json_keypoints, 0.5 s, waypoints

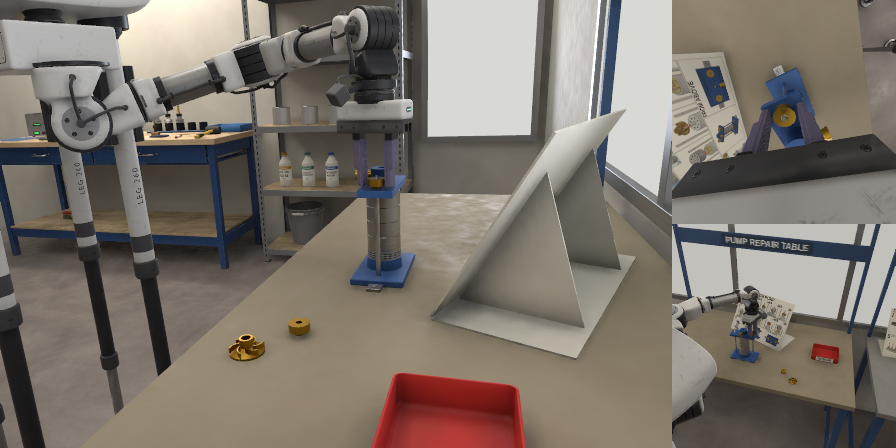R 773 191 179, 0 0 -100, -99 -15 0, 36. Base. Camera 1200 -474 322, -59 76 -26, 80 60 -5
{"arm": {"points": [773.1, 191.9, 299.3, 801.4, 195.5, 179.4, 745.6, 187.4, 179.2]}, "base": [0.0, 0.0, 0.000]}

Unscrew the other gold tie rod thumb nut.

{"arm": {"points": [772.9, 192.3, 299.2, 789.5, 168.4, 179.4, 757.1, 214.5, 179.0]}, "base": [-0.5, 0.2, 0.000]}
